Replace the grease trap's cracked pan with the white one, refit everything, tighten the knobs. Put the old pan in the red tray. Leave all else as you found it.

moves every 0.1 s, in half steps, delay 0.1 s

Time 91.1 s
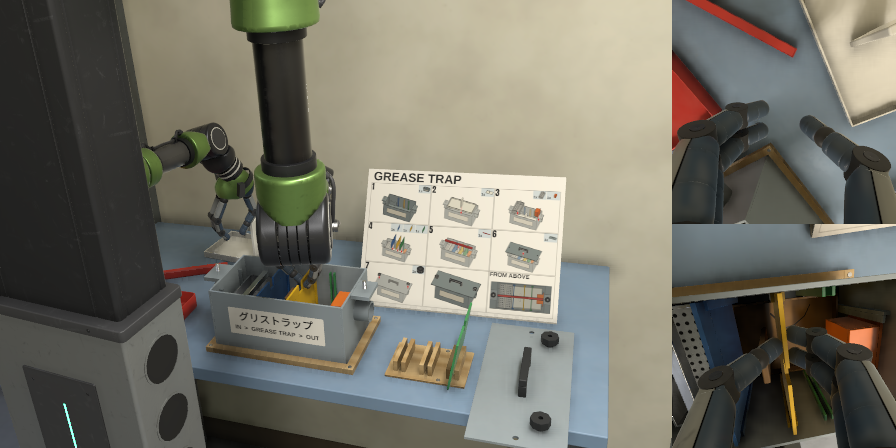C524 R474674564517598509594487467001t500491647i512509647m488509648e482602468 L430673622486599502584511553028t500523646i512478647m488478647e389599534

Rt500520489i500486493m500484492
Rt500531480i500478487m500476487
R499496498t500533477i500475486m500473485
R499476498
R501450497t500531479
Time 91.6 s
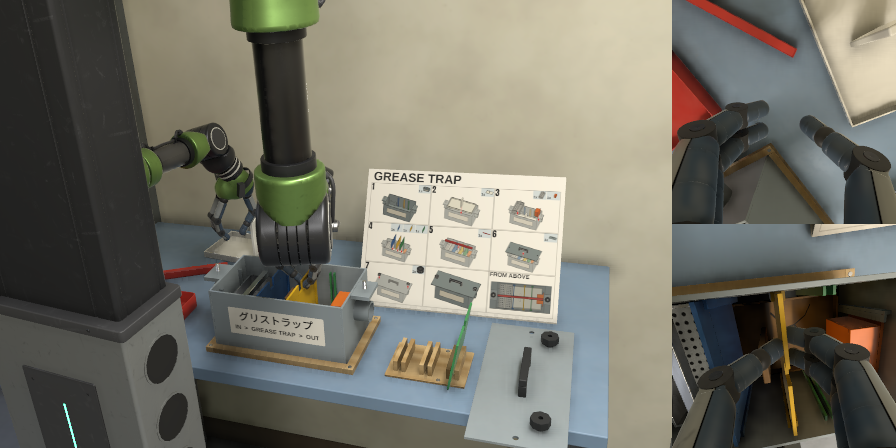C524 R474674564517598509594487467000t500493644i512508646m488508646e482602468 L430673622486599501584511553028t500523646i512478647m488478647e389599534

R502412499i500475486
R500380500
R500354500
R505346498
R536364487
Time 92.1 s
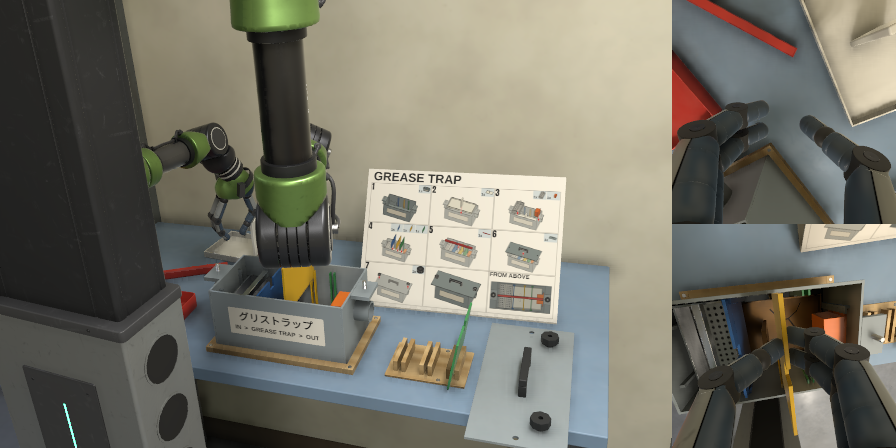C524 R474650564517598509594487467000t500493644i512508646m488508646e482602467 L430673622486599501584511553028t500523646i512478647m488478647e389599534

R572394475497502499500
R607438460497504499500
R630474448
R640504437497502499500
R642522431
